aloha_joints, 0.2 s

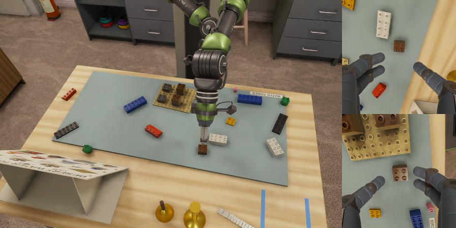R joints -57 9 62 -43 -59 -96, 374 110 71, 1 -1 -100, -99 13 -1, 46, tips 0 -32 145, 12 31 147, -12 32 147. L joints -9 18 62 -15 -42 -157, 628 153 140, -1 -1 -100, 99 12 -1, 46, tips 0 33 145, 12 -31 146, -12 -31 146. Torso joints 805. Base. Camera 1065 198 816, -57 -20 -80, -24 97 -6
[-0.158, 0.313, 1.084, -0.257, -0.737, -2.734, 0.37, 0.000, 0.033, 0.145, 0.012, -0.031, 0.146, -0.012, -0.031, 0.146, -0.997, 0.152, 1.086, -0.755, -1.036, -1.682, 0.37, 0.000, -0.032, 0.145, 0.012, 0.031, 0.147, -0.012, 0.032, 0.147, 0.805, 0.000, 0.000, 0.000]

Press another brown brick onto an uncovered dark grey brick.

[-0.158, 0.315, 1.080, -0.260, -0.734, -2.732, 0.37, 0.000, 0.032, 0.145, 0.012, -0.031, 0.146, -0.012, -0.030, 0.146, -1.008, 0.177, 1.046, -0.758, -1.029, -1.662, 0.37, 0.000, -0.032, 0.145, 0.012, 0.031, 0.147, -0.012, 0.032, 0.147, 0.805, 0.000, 0.000, 0.000]
